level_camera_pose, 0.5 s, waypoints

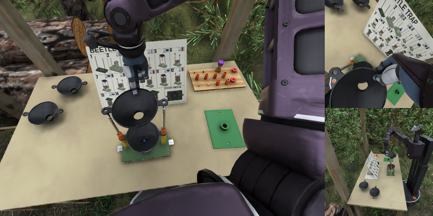R -78 333 272, 11 77 -62, -13 63 76, 0, tips 13 35 104, 20 43 105, 5 42 105, -8 36 47, -19 35 43. Base. Camera 634, 0 84 55, 100 0 0
R481583318511577438487563576000t500500500i500500500m500500500r500500500l500500500 B500500500

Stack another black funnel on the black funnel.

R481589318510577437487563576000t503538474i494478487m498480486r499499500
